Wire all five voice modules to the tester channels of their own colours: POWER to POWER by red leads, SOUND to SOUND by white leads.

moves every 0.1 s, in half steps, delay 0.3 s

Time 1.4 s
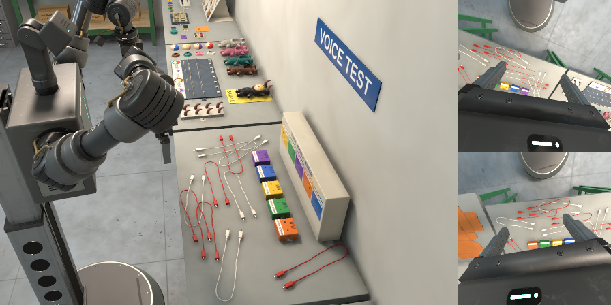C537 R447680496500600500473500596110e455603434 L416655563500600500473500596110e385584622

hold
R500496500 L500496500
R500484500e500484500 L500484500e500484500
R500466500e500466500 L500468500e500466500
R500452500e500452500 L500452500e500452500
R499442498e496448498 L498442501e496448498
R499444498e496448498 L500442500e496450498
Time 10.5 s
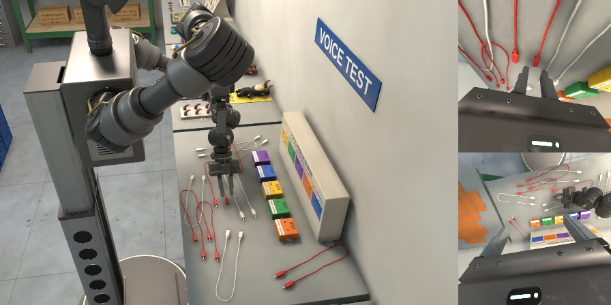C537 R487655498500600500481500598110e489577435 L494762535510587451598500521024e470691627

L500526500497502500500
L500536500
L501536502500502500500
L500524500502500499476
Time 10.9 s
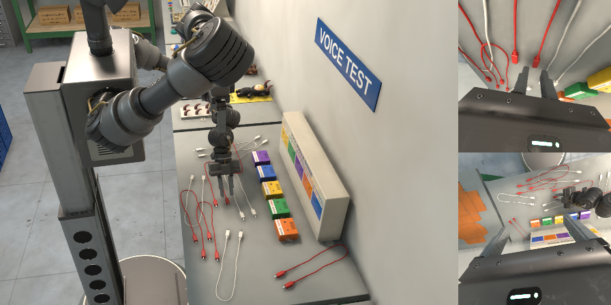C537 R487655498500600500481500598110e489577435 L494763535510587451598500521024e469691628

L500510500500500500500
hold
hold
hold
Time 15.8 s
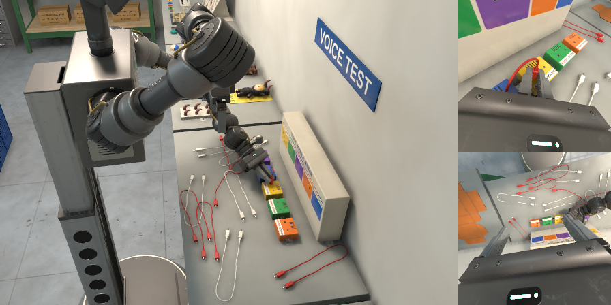C537 R487655498500600500481500598110e489577435 L536759551562550440430500428012e465688638

L498496501500500500512
hold
hold
hold
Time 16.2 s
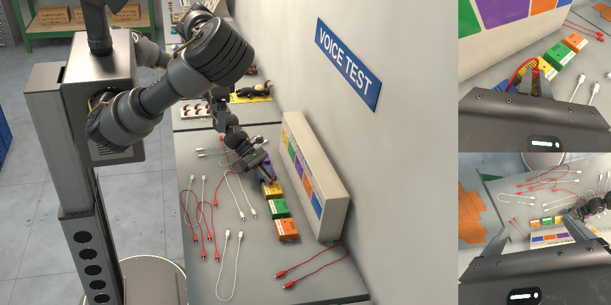C537 R487655498500600500481500598110e489577435 L536759551562550440430500428012e465688638

L489490513
L471474532502500499500
L463456563521506495500
L470446590555518488500
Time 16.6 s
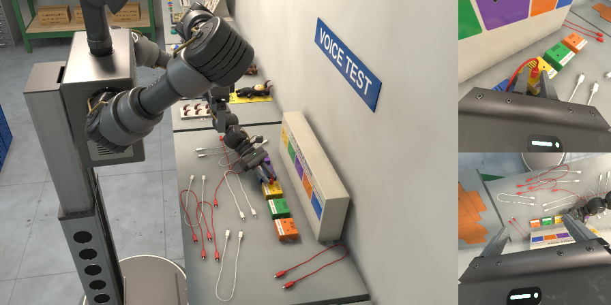C537 R486655498500600500481500598110e489577435 L536758552562550440430500428024e465688639

L487444610582530484500e528364556
L499456620593538486500e534360535
L510472628594542490500e535368515
L513486633591544494500
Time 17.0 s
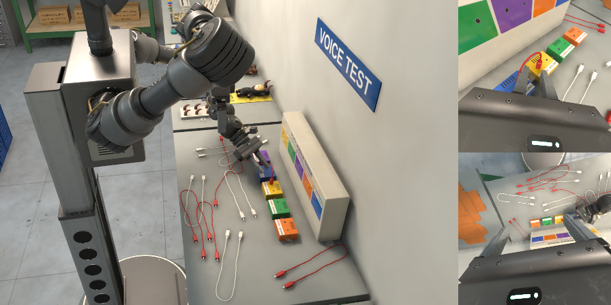C537 R487655498500600500481500598110e489577435 L530751563562557446428514433024e463678650

L515496636590546500500
L515508636588548506500e524440483
L518520632587550512500e530462469
L517534628586552518500e539478451
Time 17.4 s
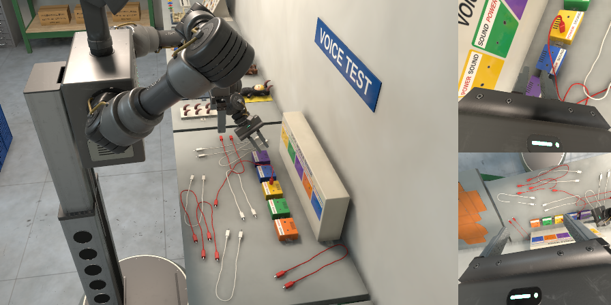C537 R487655498500600500481500598110e489577435 L531744587556578472417551475024e469653654

L517544618584554522500e549488431
L516554602579552525500
L511556578567544526500
L507554551551532523500
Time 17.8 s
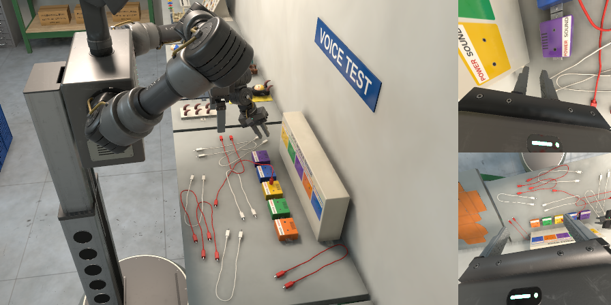C537 R486655498500600500481500598110e489578435 L534748613547588503416543533024e475644649

L504538527532520514500
L500520510
hold
hold
